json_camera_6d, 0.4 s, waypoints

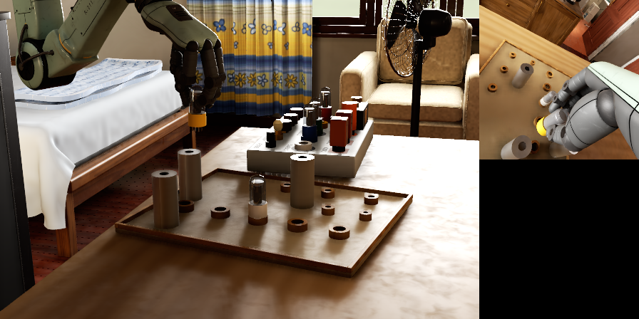R -75 -106 1197, 2 96 27, 76 17 -63, 17, tips 20 38 149, 31 75 150, 8 73 150, -13 50 69. Camera 433, -2 -96 -28
{"arm": {"position": [-0.075, -0.106, 1.197], "rotation": [0.649, -0.217, 0.729, 0.761, 0.166, -0.627], "gripper": 0.017, "thumb": [0.020, 0.038, 0.149], "index": [0.031, 0.075, 0.150], "middle": [0.008, 0.073, 0.150], "ring": [-0.013, 0.050, 0.069]}}

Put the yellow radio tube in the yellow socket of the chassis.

{"arm": {"position": [-0.020, -0.145, 1.272], "rotation": [0.468, -0.256, 0.846, 0.883, 0.118, -0.454], "gripper": 0.002, "thumb": [0.023, 0.069, 0.137], "index": [0.029, 0.060, 0.145], "middle": [0.007, 0.058, 0.143], "ring": [-0.013, 0.051, 0.067]}}
